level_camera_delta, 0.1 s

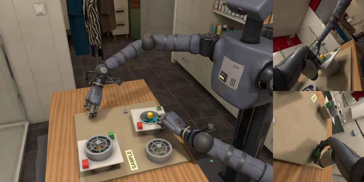R -240 728 982, -37 93 -2, 4 -1 -100, 23, tips 15 27 124, 24 66 125, 7 66 125, -10 40 66, -21 39 59. L 104 666 815, -51 64 57, 43 77 -48, 0, tips 21 -44 80, 18 -45 124, 6 -44 74, -10 -40 66, -22 -39 60. Base. Camera 757, -1 52 85, 100 2 0

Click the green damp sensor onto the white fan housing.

R500500500500500500493t499503500i500496500m500496500r500500500l501500500 Lt500499500i499499501m500500501r500500499l500500500 B500500500
